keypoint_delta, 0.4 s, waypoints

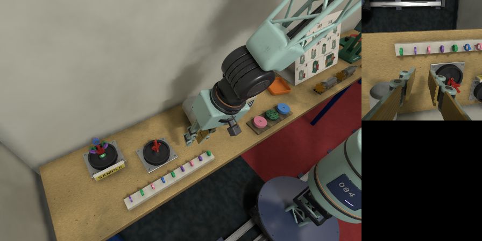R 81 593 398, -22 97 14, -91 -15 -39, 33. Camera 718, 4 78 63, 100 -5 0

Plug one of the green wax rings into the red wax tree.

R454503477513505445505502485
